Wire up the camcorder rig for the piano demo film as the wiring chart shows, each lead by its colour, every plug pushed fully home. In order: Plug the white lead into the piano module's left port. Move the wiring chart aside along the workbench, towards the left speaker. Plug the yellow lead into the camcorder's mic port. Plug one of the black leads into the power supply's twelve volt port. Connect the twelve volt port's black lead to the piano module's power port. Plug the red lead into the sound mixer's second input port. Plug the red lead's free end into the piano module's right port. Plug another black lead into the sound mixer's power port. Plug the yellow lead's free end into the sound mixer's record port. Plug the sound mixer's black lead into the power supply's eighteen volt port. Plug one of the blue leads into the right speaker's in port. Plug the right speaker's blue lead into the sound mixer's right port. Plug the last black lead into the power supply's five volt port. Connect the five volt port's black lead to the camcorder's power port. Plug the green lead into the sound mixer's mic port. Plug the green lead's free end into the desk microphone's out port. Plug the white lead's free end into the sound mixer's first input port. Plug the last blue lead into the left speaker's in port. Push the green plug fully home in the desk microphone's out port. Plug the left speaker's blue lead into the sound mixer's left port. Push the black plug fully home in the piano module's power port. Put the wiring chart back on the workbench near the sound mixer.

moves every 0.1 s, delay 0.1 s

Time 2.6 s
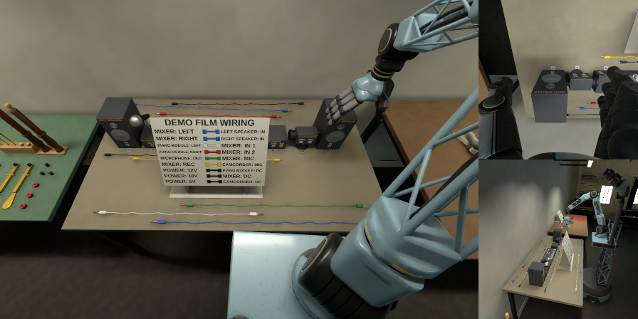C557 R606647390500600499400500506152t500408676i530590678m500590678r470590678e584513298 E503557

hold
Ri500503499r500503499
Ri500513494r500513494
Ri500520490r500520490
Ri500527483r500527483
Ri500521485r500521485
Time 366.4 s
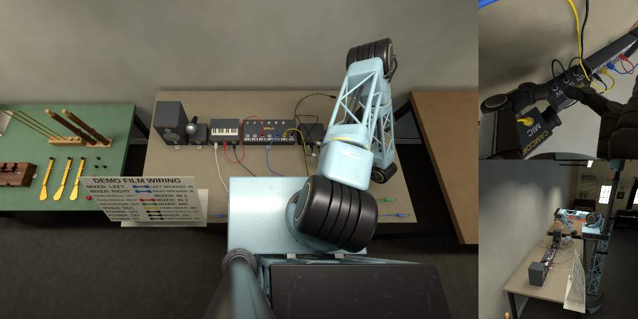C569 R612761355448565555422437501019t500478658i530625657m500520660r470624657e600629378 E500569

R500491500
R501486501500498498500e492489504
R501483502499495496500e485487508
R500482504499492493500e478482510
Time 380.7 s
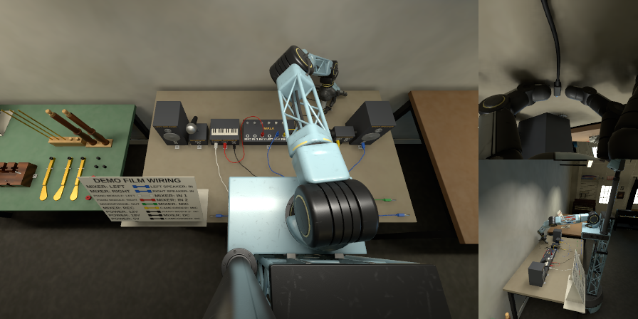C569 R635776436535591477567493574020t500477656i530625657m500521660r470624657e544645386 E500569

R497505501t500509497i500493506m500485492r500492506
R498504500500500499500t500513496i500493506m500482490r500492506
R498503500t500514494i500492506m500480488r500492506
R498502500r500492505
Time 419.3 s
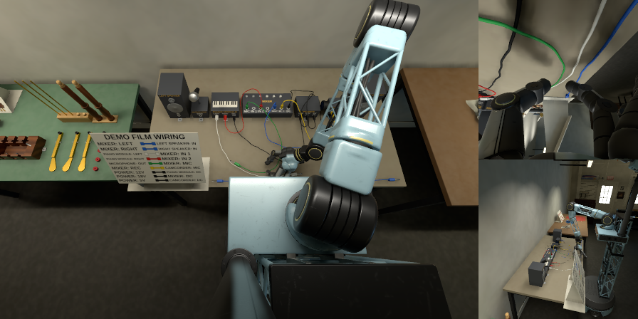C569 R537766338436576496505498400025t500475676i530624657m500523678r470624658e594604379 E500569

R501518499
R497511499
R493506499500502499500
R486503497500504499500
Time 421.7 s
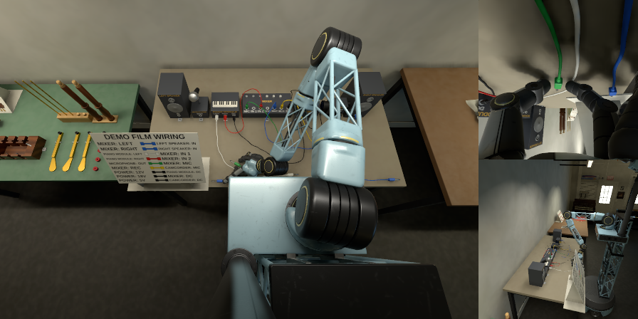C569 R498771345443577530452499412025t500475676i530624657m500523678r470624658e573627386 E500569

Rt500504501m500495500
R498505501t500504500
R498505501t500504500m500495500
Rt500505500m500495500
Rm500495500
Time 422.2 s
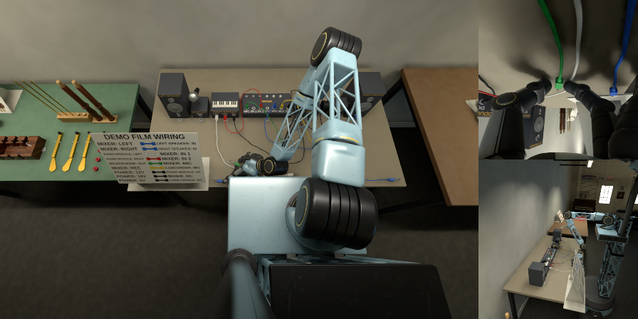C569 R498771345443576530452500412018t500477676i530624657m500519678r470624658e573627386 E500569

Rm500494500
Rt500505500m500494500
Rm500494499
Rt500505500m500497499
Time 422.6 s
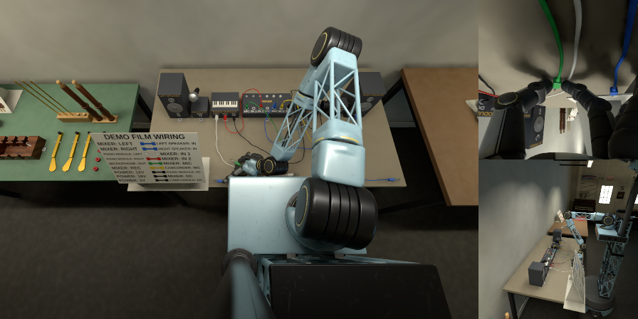C569 R498771345443576530453500412013t500478676i530624657m500514679r470624658e573627386 E500569

Rt500506498i500499501m500489496
Rt500518493i500495505m500472486r500497503
Rt500528486i500493506m500459474r500493506
Rt500531484i500493506m500457471r500491508
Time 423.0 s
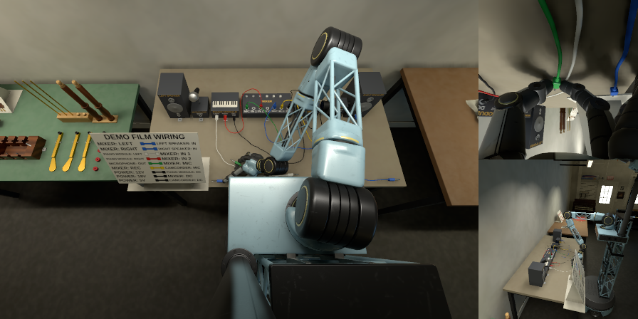C569 R498771345443576530453500412007t500480676i530623658m500510678r470623659e573627386 E500569

Ri500493506r500492506
R499503500t500530485i500492506r500492506
R499500500r500495504
R499495501i500492506r500498501
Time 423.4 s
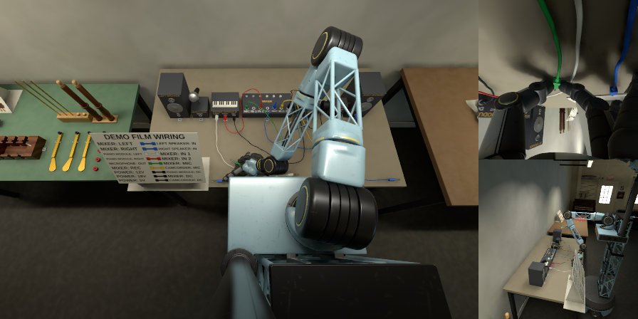C569 R498771345443576529453498412006t500481675i530621661m500510677r470610669e573627386 E500569

R500488503i500492506
R499481505498502501500i500492505r500499501
R497477507496504501500t500525489i500492505m500463478r500495503e507474498
R494477508493506502500t500520492i500492505m500470484r500493504
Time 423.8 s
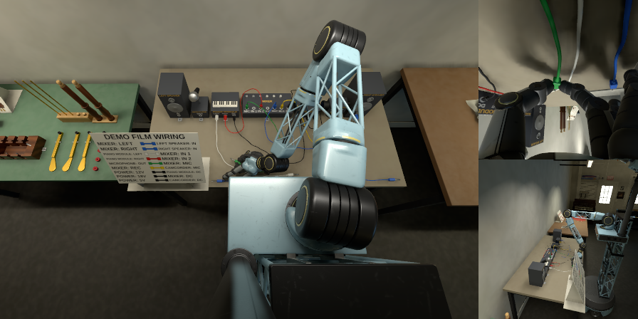C569 R498765347443577528451496413006t500481675i530610668m500510677r470608670e575618386 E500569

R492479510490509504500t500514495i500492505m500478490r500495503
R489481513488511504500t500516494i500492505m500477489r500497502
R487482515487512504500t500519492i500493504m500473485r500498501
R484483516487512504500t500522490i500496502m500468482r500501499
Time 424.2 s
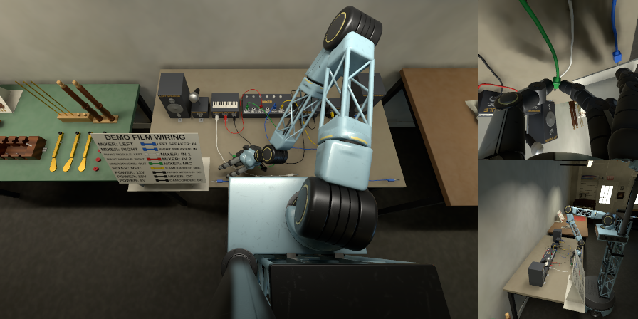C569 R494757351443578525440481423007t500480676i530600674m500511678r470602674e579608384 E500569

R482484518487513505500t500525489m500464479e512485494
R480486520488513505500t500528486m500461475r500500499e510490495
R479488522489514504500t500530485i500499500m500457472r500498501e505493497
R476490523490515504500r500496502
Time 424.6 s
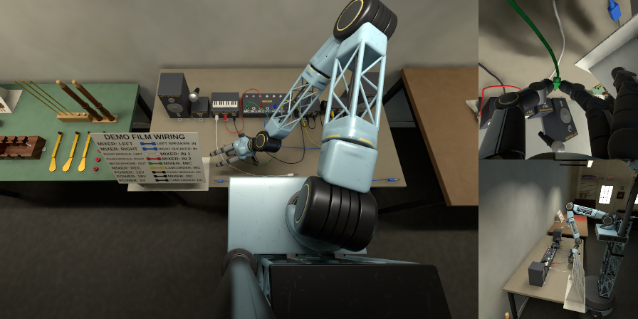C569 R486750359442579521428463441006t500481675i530597676m500510678r470601673e582601382 E500569

R474492525491515505500i500498500r500495502
R472495528493515505500r500497501
R470498530495516505500r500497501
R468502530497517506500e492522506
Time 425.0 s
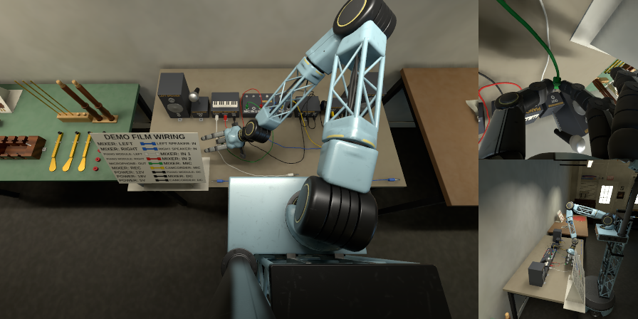C569 R474747371443578525420452464006t500481675i530595676m500510678r470597676e578603384 E500569

R468505529499517507500e494534505
R468509529501517508500e492543505
R468513528503516508500e492550505
R469518525505516508500
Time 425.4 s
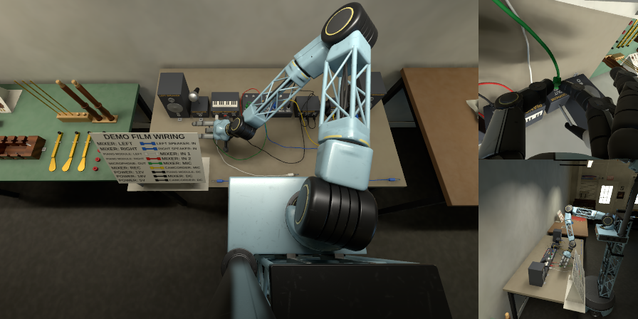C569 R462748383443574536418445484006t500481675i530595676m500510678r470595676e575613385 E500569

R473523522507515509500
R477526518508513509500
R482527515507511508500e496565491
R487524511506508507500
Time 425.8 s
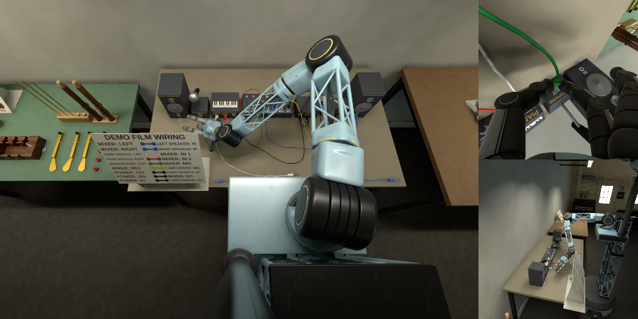C569 R448759394444562555424435498006t500481675i530595676m500510678r470595676e571645384 E500569

R492520507505506506500
R496514504504504504500
R499509501
R500504500t500528486i500499501m500460474r500498501
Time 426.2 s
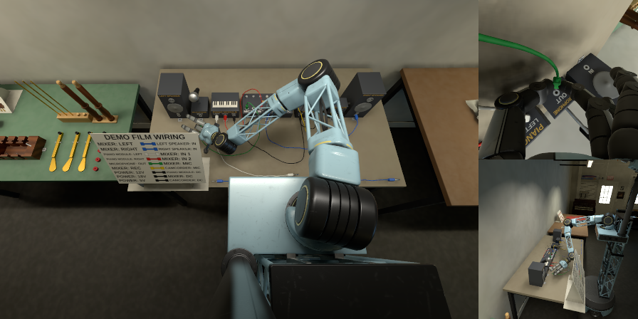C569 R445767398445555563429429500006t500481675i530595676m500510678r470595676e570658382 E500569

R500501500501500500500t500522490i500496502m500467481r500496502
Rt500517493i500493503m500474487r500493503
Rt500514495i500496501m500479490r500496501
Ri500501500r500500499
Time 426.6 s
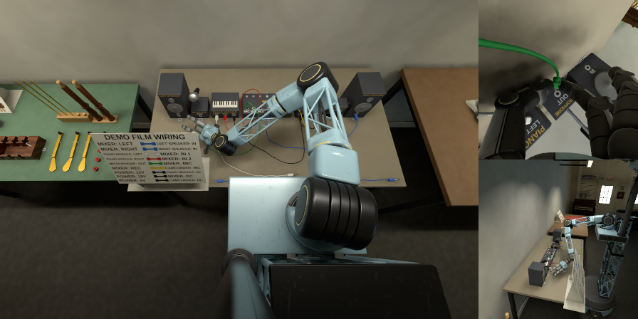C569 R445767398445555563429429500007t500480675i530590678m500511678r470590678e570658381 E500569

R500499502501499500500i500504499r500503499
R500499506502499500500
R500498510502498500500i500502499r500503499e502499500
R499498512503498500500e504499500
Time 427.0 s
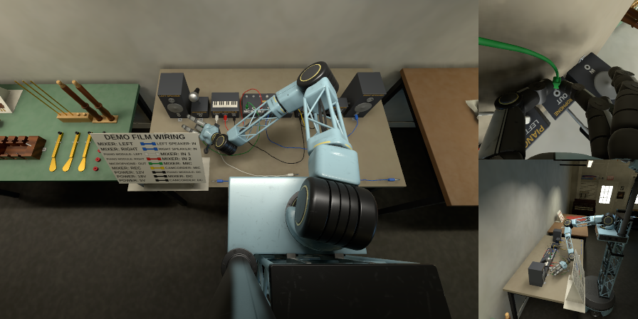C569 R445767399444554564429429498007t500480676i530593677m500511678r470593677e570658382 E500569

R500498512502498500500
R500499510501499500500
R500499508
R500499505
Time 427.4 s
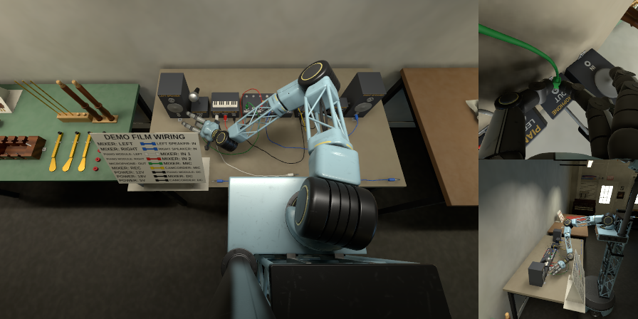C569 R445766404443552564429430494007t500480676i530594677m500511678r470594676e570656382 E500569

hold
R500500501
hold
hold
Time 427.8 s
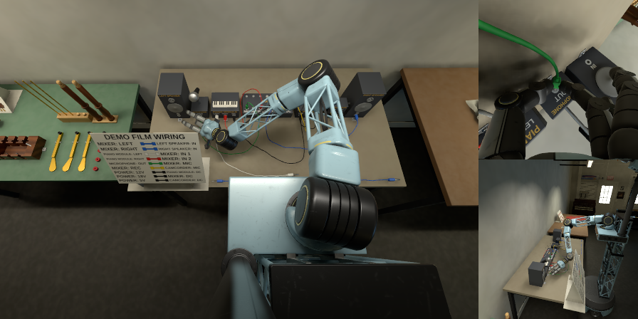C569 R445766405443552564429429494007t500480676i530594677m500511678r470594676e570656382 E500569

R500500501
R500500503
R500500504
R500499504
hold
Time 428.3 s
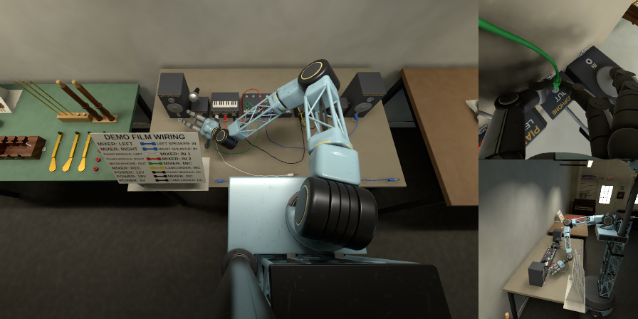C569 R445766406443552564429430494007t500480676i530594677m500511678r470594676e570656382 E500569

hold
hold
R500500502
R500500505
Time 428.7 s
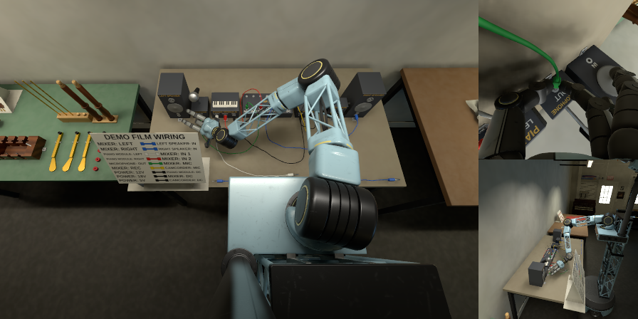C569 R445766407443552564429430494007t500480676i530594677m500511678r470594676e570655382 E500569

R500500508
R500500509e502502499
R500500512t500516493m500477488e503501499
R500501514t500519492m500473486e500500500
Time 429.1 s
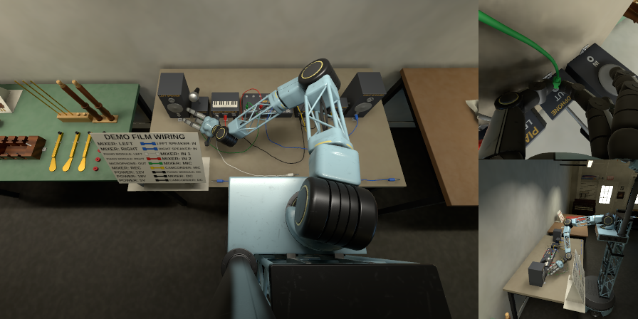C569 R444766410443552563429429495007t500480676i530594677m500511678r470594676e570655382 E500569

R500500512t500522490m500469483e499498501
R500500512t500525488m500465479e498498501
Rt500527487m500461476
Rt500530485m500457472
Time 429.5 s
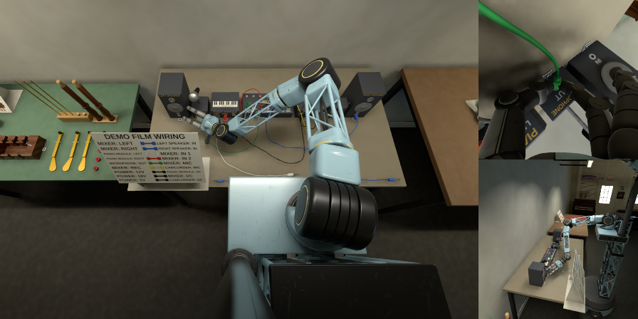C569 R444766413443552563429429494006t500481675i530594677m500511678r470594676e570655383 E500569

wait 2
R500500503
R501500501t500523490m500467481
R501500500t500508497m500488495
Rt500499500m500499500
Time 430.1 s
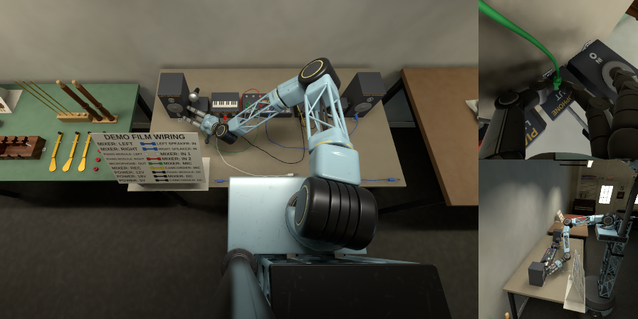C569 R444766413443552563429429494007t500481675i530594677m500511678r470594676e570655382 E500569

R499500500m500500499
Rt500499500m500500499
hold
Rt500498500m500502500
Rt500496499m500504500
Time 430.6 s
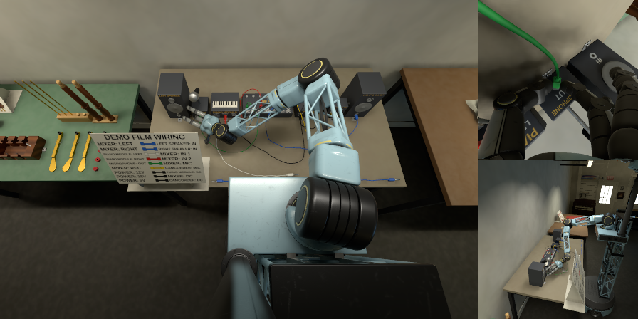C569 R444766413443552564429430494012t500478676i530594677m500513678r470594676e570655383 E500569

hold
Rt500498500i500504498r500504498
Ri500516491m500504500r500516492
R503498497t500501501i500517491r500520489
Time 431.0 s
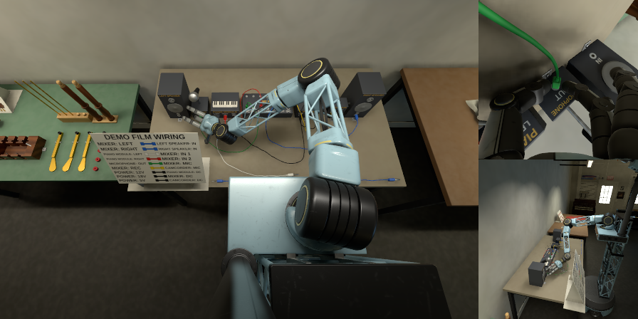C569 R444766413443552564429430494019t500475675i530600674m500517678r470600674e570655382 E500569

R505495493t500499501i500516490m500506501r500519488
R508490486i500514490r500514490
R512486478t500499500i500513490m500503500r500510492e514493499
R516482472498501500500r500506495e518490499
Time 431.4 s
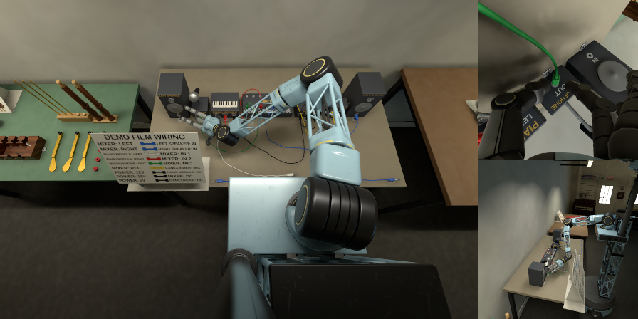C569 R447763408443552563429429494024t500475676i530617663m500522678r470620661e572653383 E500569

R518479469496501499500e518484500
R518480470493503498500t500501500r500503497
R517482472489504498500i500501499r500502498
R515485475485505497500
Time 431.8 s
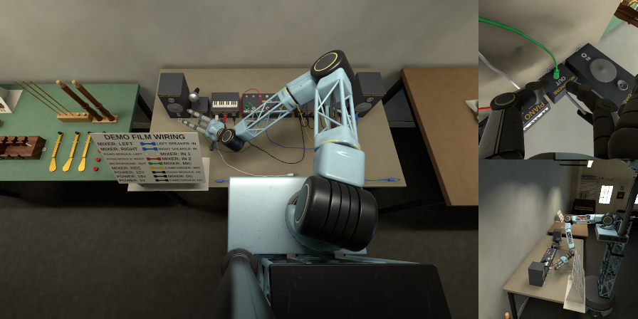C569 R455754394446560560428431504025t500475676i530624657m500523678r470623659e580644383 E500569

R514486479483506496500e502464505
R514487480482507495500r500503497e500464504
R514488481482507495500
R515488481482506495500
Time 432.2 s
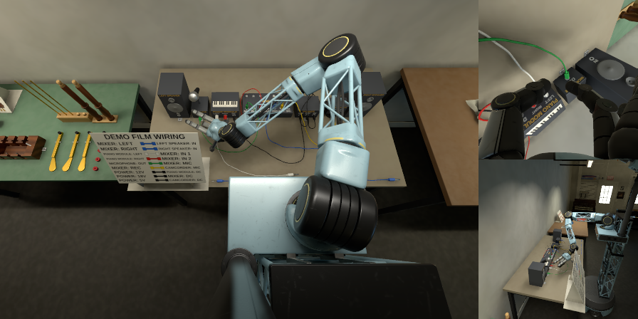C569 R462749384455576547426439528024t500475676i530624657m500523678r470623659e581629384 E500569

R515489481482506494500
R516489480482507493500e492455502
R517490480482507493500e491456500
R518491481482506493500e489458498
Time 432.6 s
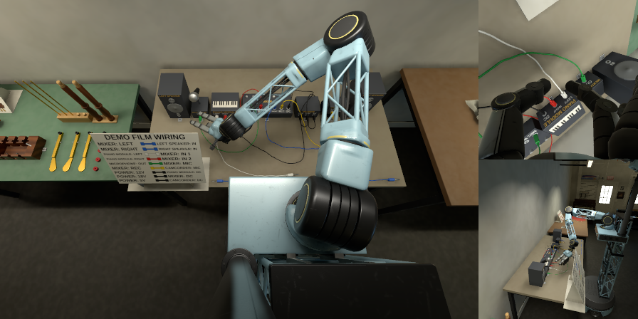C569 R469746377465588533425453546024t500475676i530624657m500523678r470622659e579617385 E500569

R519492482483506492500e488457498
R520492482484506492500
R521493481485506492500
R523494481486506491500e485467495
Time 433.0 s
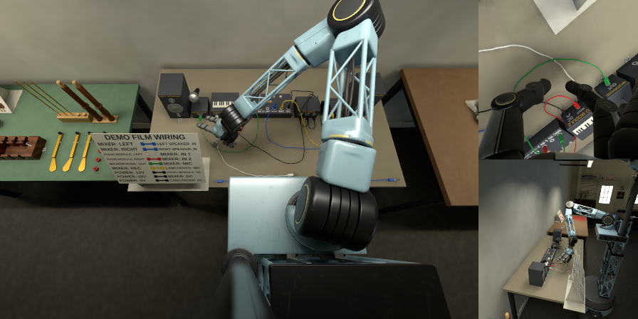C569 R479743367479597512426476563024t500475676i530624657m500523678r470622659e574597383 E500569

R525495481486507490500e487472495
R527496479486507489500e489477496
R531497478487507488500e492483497
R536499476489508486500e495489498
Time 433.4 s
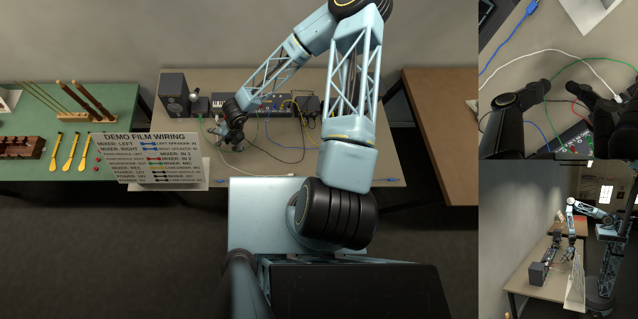C569 R492741357494600494431500573024t500475676i530624657m500523678r470622659e571587381 E500569

R540500476491508485500
R544501475493508484500
R546503476496509484500
R548504477499509483500
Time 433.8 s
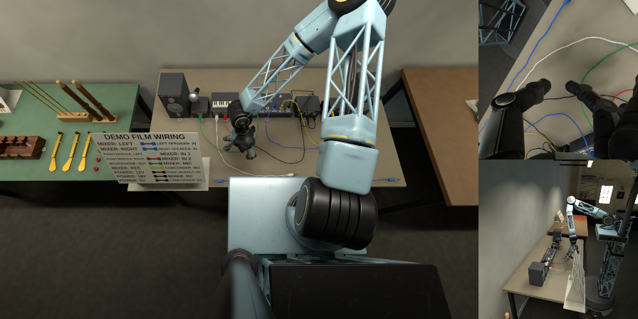C569 R511741347514598485444521580024t500475676i530624657m500523678r470622659e570584381 E500569

R549505479501509483500e490502502
R549507482505509484500e489506503
R550508483507509484500e488508505
R549508486509509485500e489512505
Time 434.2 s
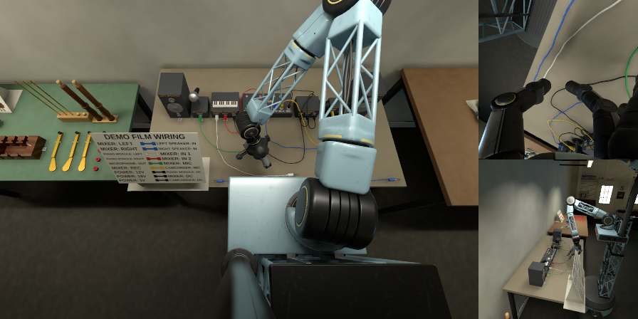C569 R533744338534593486461527588024t500475676i530624657m500523678r470622659e566585382 E500569

R546510488510509486500e489517506
R543511490512509486500e489522508
R540512492513509487500e490528508
R535515493513509488500e490533508
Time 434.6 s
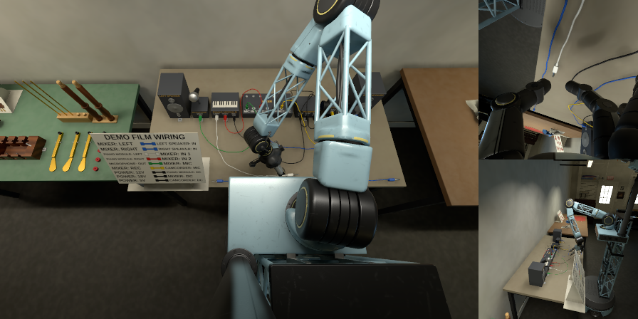C569 R550748334548587494477519595024t500475676i530624657m500523678r470622659e564591384 E500569

R530516495513508489500e489535508
R523516496512508490500e488535507
R517515497511507492500e489534505
R510513499508505494500
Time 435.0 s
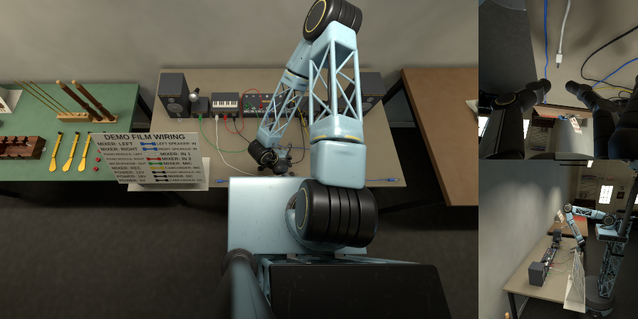C569 R562754332560580501492505600024t500475676i530624657m500523678r470622659e561605387 E500569

R505509500505503496500
R502505500503501498500
hold
R500500500
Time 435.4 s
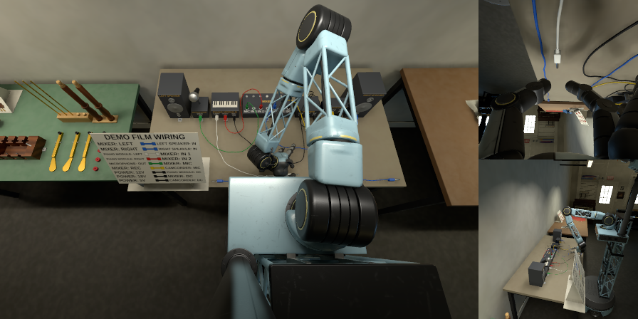C569 R565758332564577504496498600024t500475676i530624657m500523678r470622659e558613388 E500569

hold
Rt500502500m500499500r500502498
R499503500t500502499m500497499
R499508499t500506498i500496504m500491497r500499500
R498514499t500501500i500501500m500501500r500503497
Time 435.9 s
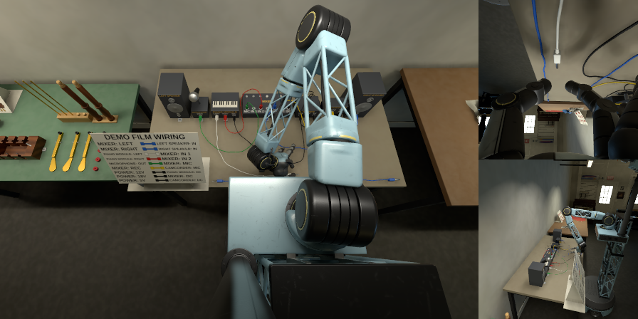C569 R564758332564577505495498600021t500477675i530624657m500521677r470621660e558614388 E500569

R498519499t500503499i500498501m500497499r500503497
R498522499t500498501i500501499m500503502r500503497e498523501
R498522499i500503497r500503497e499523500
R499518499i500503497r500503497e500518500
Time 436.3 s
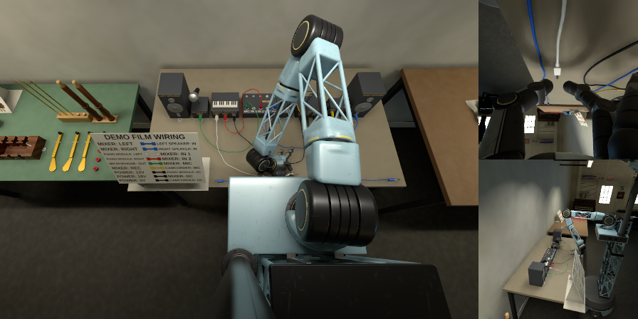C569 R564767331565576504496498600018t500478675i530621660m500520677r470618663e556624388 E500569

R499514499i500504496r500503497
R500509500r500503497
R500505500
Ri500507494r500506495
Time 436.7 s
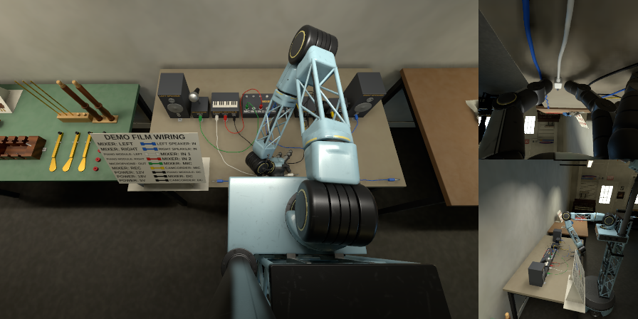C569 R563772331565576504495498600019t500478675i530621660m500521678r470616665e556627388 E500569

Rr500506495
R500504501t500498501i500504496
Rr500505496
Rt500499501i500500499m500498500r500507494
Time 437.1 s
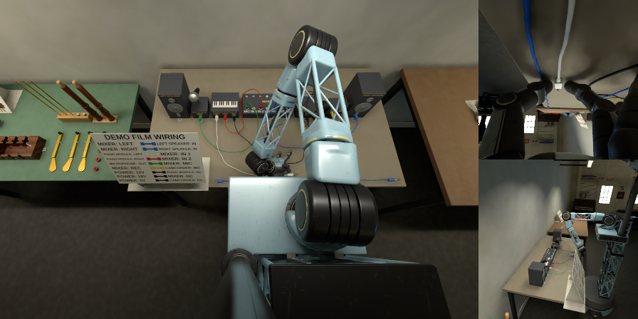C569 R563772331565576504495499600019t500478675i530624658m500521678r470618663e556627388 E500569

Rt500503501m500495500
Ri500502498m500495500
Rt500503501m500495500
Rt500504501m500495500
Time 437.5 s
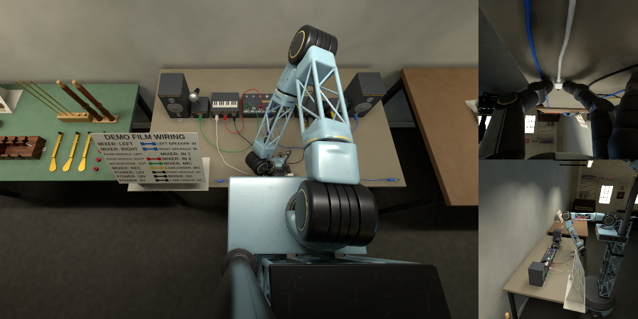C569 R563772331565576504495499600014t500479676i530621660m500517678r470624657e556627388 E500569

Rt500504500m500495500
Rt500505498m500492497
Rt500516493i500499500m500476488r500497503
Rt500526487i500496503m500462476r500493506
